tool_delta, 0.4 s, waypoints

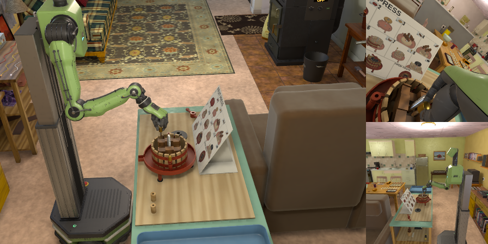R -122 1055 1484, 3 100 -9, 96 -5 -27, 4, tips 12 33 124, 17 59 125, 7 45 62, -10 43 55. Base. Camera 1292, -1 57 82, 100 1 0

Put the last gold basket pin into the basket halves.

R499500501500500500496t507528489i504473487m500500500r500500500 B500500587
